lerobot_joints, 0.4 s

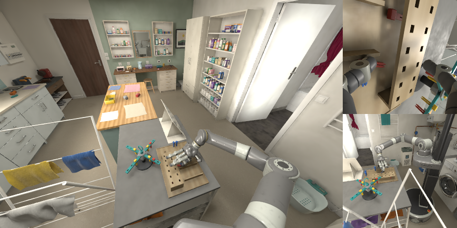R joints 48 89 78 101 -71 81 -108, 502 177 950, -39 56 -73, -42 60 68, 79, tips 0 -52 176, 30 122 159, 0 50 178, -30 123 159. Torso joints 851. Base. Camera 26 169 1737, 80 12 -58, 14 -99 0
{"j1.pos": 48.1, "j2.pos": 88.9, "j3.pos": 77.8, "j4.pos": 101.2, "j5.pos": -70.6, "j6.pos": 81.0, "j7.pos": -108.1, "grip.pos": 52, "thumb_x.pos": 0.0, "thumb_y.pos": -51.9, "thumb_z.pos": 176.2, "index_x.pos": 30.3, "index_y.pos": 122.4, "index_z.pos": 159.1, "middle_x.pos": 0.0, "middle_y.pos": 50.5, "middle_z.pos": 178.0, "ring_x.pos": -30.3, "ring_y.pos": 122.8, "ring_z.pos": 158.8, "t1.pos": 851.5, "forward.pos": 0.0, "left.pos": 0.0, "turn_left.pos": 0.0}

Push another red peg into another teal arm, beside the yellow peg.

{"j1.pos": 46.0, "j2.pos": 89.4, "j3.pos": 77.4, "j4.pos": 98.5, "j5.pos": -70.4, "j6.pos": 81.2, "j7.pos": -108.9, "grip.pos": 53, "thumb_x.pos": 0.0, "thumb_y.pos": -52.5, "thumb_z.pos": 176.2, "index_x.pos": 30.3, "index_y.pos": 125.6, "index_z.pos": 156.0, "middle_x.pos": 0.0, "middle_y.pos": 50.8, "middle_z.pos": 178.0, "ring_x.pos": -30.3, "ring_y.pos": 125.3, "ring_z.pos": 156.4, "t1.pos": 851.4, "forward.pos": -0.1, "left.pos": 0.0, "turn_left.pos": 0.0}
